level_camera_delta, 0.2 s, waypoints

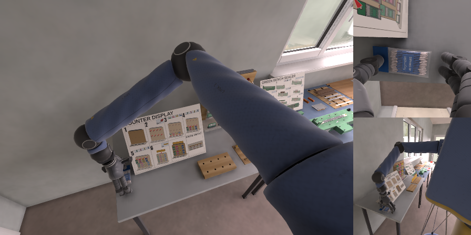R -263 792 355, 11 99 4, 31 0 -95, 113, tips 0 -69 177, 15 67 178, -15 67 178. Base. Camera 1597, 0 71 71, 100 0 0

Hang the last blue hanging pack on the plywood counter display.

R505500481500500500502t500499500i500501500m500501500 B500500500
